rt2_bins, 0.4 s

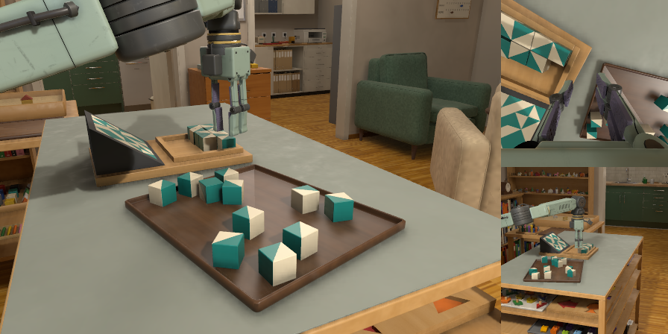R 747 186 98, 1 0 -100, 47 -88 0, 40. Base. Camera 472 -538 272, 38 86 -33, 91 -41 -2

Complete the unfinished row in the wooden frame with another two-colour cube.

0 134 78 128 128 129 186 171 128 128 128
